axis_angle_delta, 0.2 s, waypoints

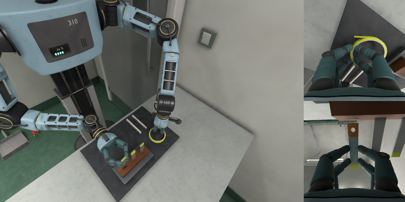R 514 -84 137, 100 0 -10, 0 100 2, 14, tips 19 -16 130, 19 14 129, -19 14 130, -19 -15 130. L 489 169 56, -5 2 -100, 47 -88 -4, 0, tips 18 7 130, 19 -10 130, -19 -12 132, -19 5 130. Base. Camera 713 -178 730, -43 51 -75, 72 70 6

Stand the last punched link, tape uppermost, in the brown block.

right position: -0.3 0.0 -0.4; rotation: 0.00 -1.00 0.07 4.9; gripper: 0.1; thumb: 0.0 1.7 -0.6; index: 0.0 -2.8 -1.7; middle: 0.0 -2.9 -1.7; ring: 0.0 3.1 -1.9
left position: 0.0 0.0 -2.4; rotation: -0.04 -0.31 -0.95 0.6; gripper: 0.0; thumb: 0.1 -1.9 -1.0; index: -0.2 3.3 -2.4; middle: -0.2 3.1 -1.9; ring: -0.2 -2.8 -2.0
base: 0.1 0.1 0.0
